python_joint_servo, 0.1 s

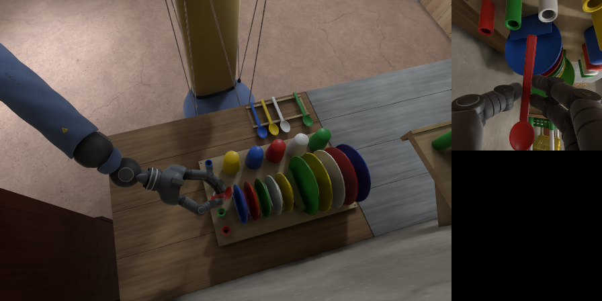R joints 82 63 -117 99 0 21 -20, 815 -275 189, 41 79 -45, -88 47 3, 8, tips 0 -16 177, 15 15 178, -15 14 178. Torso joints 854. Base. Camera 983 -315 927, -37 14 -92, 33 94 1
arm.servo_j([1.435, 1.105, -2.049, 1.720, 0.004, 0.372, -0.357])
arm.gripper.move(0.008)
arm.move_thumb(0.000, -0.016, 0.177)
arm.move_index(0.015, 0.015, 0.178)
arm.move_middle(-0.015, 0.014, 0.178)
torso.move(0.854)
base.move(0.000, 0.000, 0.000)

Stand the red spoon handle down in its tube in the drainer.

arm.servo_j([1.381, 1.067, -2.029, 1.580, 0.065, 0.494, -0.381])
arm.gripper.move(0.000)
arm.move_thumb(0.000, -0.007, 0.173)
arm.move_index(0.015, 0.008, 0.175)
arm.move_middle(-0.015, 0.005, 0.175)
